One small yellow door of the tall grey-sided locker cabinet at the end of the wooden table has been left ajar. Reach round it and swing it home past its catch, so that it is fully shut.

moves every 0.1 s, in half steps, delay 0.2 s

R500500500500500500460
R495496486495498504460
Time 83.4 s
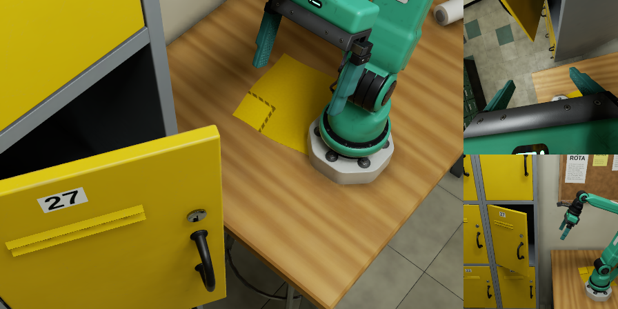C557 R520643370475591466428506569110

R490492464487496509460
R482486444478494514460
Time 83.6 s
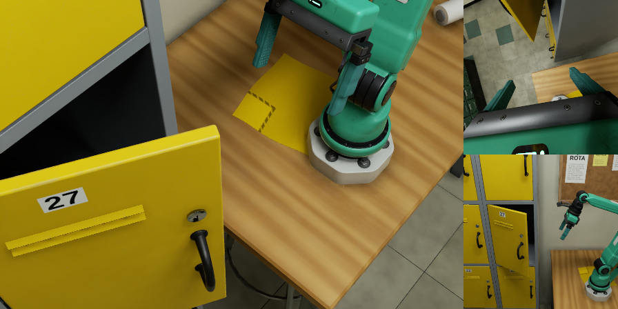C557 R520642369475590465428506569095

R478482429471494518460
R474480422465494520460
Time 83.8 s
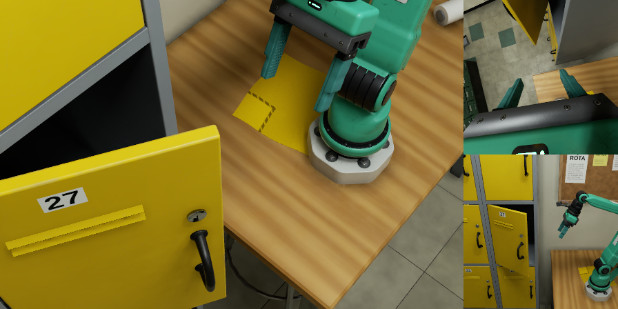C557 R519641365472587460426507567066

R471478416462494523460
R472474413459496523474
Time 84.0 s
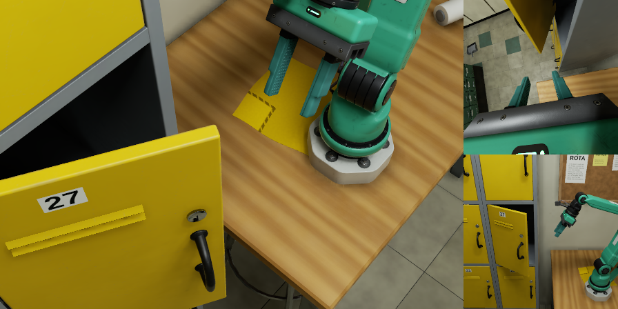C557 R516640359468581452425509565026

R470472412457496524500
R469470410456496523500
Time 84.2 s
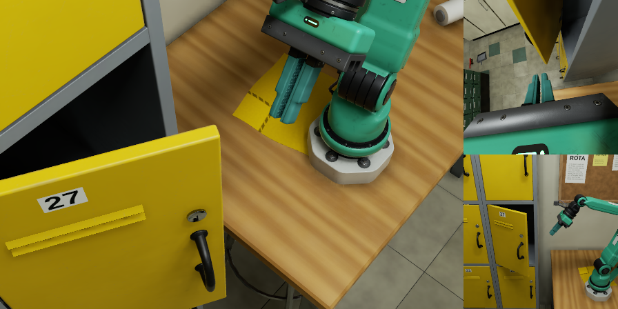C557 R514638351463573442423511563000

R468472409458496521500
R469472407460496522500
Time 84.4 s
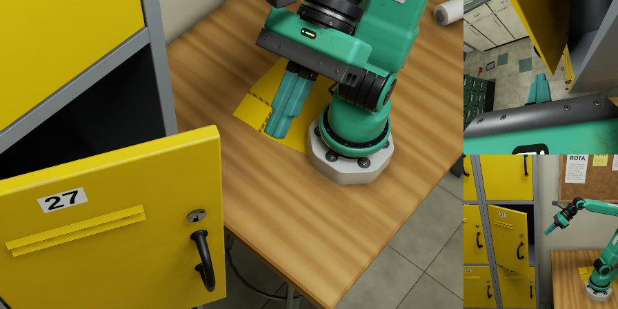C557 R511635344459562433421513560000

R470474409463496519500
R472476413468496515500
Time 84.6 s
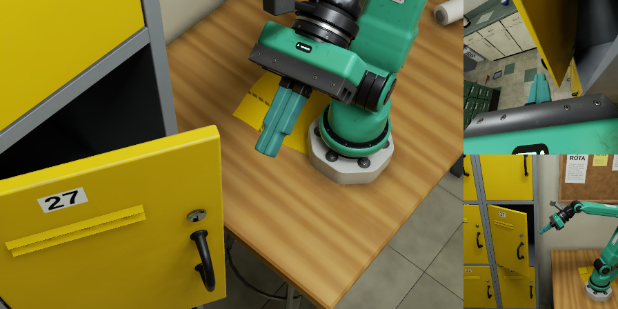C557 R508633336457552426420515558000

R473480417475496511500
R479486436484498509500
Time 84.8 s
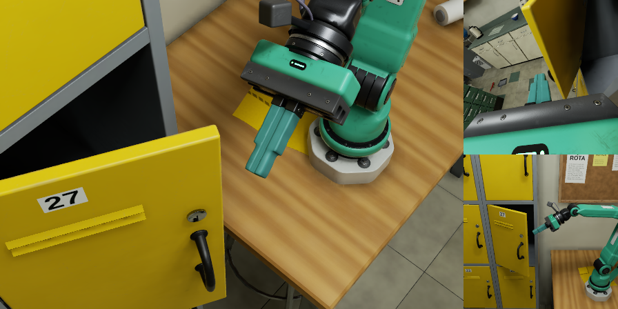C557 R506631328455542421419517555000

R487492461491498505500
hold
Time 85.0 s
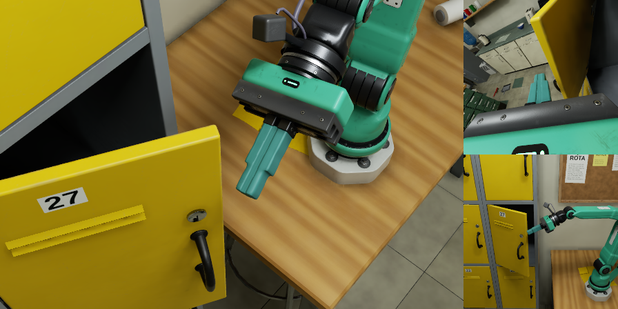C557 R503630322455536419418518554000

hold
hold
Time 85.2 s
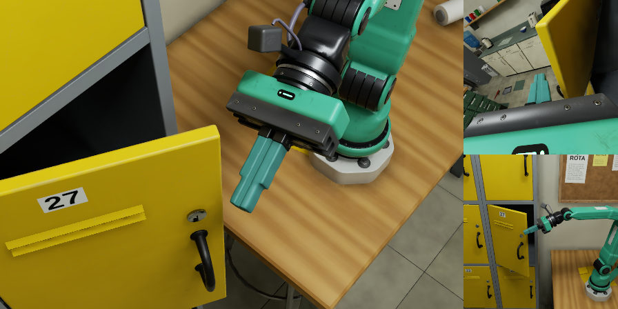C557 R503629320455535418417518553000

R498500504
R488498513500504500500
R474496525500508500500
